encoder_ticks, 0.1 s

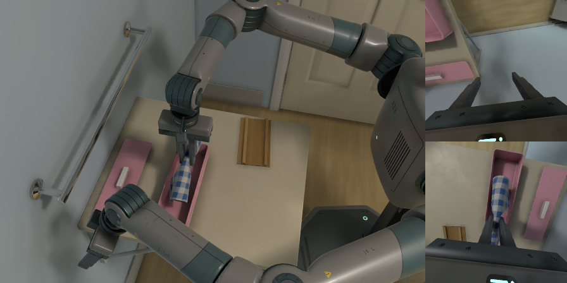R joints 104 19 -100 87 -77 85 -10, 645 -50 111, 0 0 -100, 97 -24 0, 17. L joints 92 27 -89 65 78 -67 27, 873 188 94, 46 -12 -88, 24 97 0, 92. Torso joints 583. Base. Camera 616 648 1057, -3 -62 -78, -100 3 2
3229,2259,912,3033,1174,3021,1936,17,3094,2352,1034,2793,2940,1290,2355,92,583,0,0,2048

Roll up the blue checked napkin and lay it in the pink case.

3225,2218,915,2992,1176,3023,1936,11,3094,2352,1034,2792,2941,1290,2355,92,583,0,0,2048
